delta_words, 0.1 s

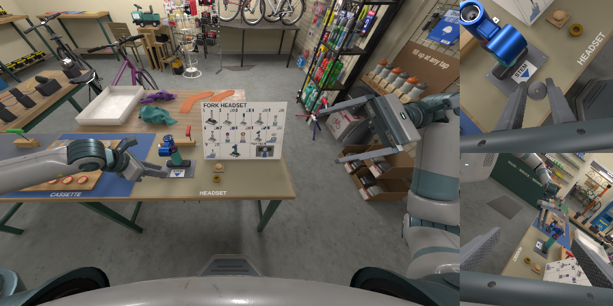R 273 285 300, -96 27 -9, -19 -40 89, 128. L -285 536 349, 33 87 37, 74 0 -67, 35. Base. Head 0 50. Camera 675, 0 77 64, 100 0 0

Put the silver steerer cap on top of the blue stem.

R right 0 tipaway 0 L up 63 away 3 ccw 3 close 11 B500500500
